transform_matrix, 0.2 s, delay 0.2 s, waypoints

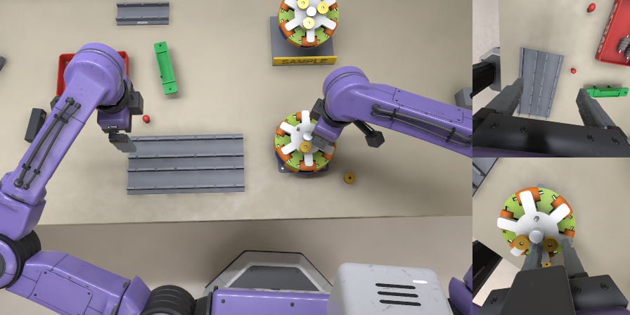R 462 -49 97, 1 0 -100, 89 -46 1, 39. L 437 362 177, 0 0 -100, 100 8 0, 94. Base. Camera 142 132 963, 29 1 -96, 4 -100 0
right matrix: 0.462 0.887 0.005 0.462 0.887 -0.462 -0.005 -0.049 -0.002 0.007 -1.000 0.097; gripper: 0.039
left matrix: -0.076 0.997 -0.002 0.437 0.997 0.076 -0.001 0.362 -0.001 -0.003 -1.000 0.177; gripper: 0.094
base: 0.000 0.000 0.000

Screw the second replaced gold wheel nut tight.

right matrix: -0.319 0.948 0.006 0.470 0.948 0.319 0.000 -0.050 -0.002 0.006 -1.000 0.097; gripper: 0.032
left matrix: -0.076 0.997 -0.003 0.438 0.997 0.076 -0.001 0.361 -0.001 -0.003 -1.000 0.177
